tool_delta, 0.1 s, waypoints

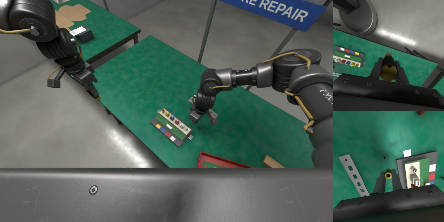R 158 684 335, 0 100 0, -67 0 -74, 17. L -301 453 354, 0 100 -1, -80 0 60, 32. Base. Head 0 60. Camera 1528, 0 87 50, 100 0 0

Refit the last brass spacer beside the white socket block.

R498525477500500501495 L500500500500500502468 B500500500 E503499
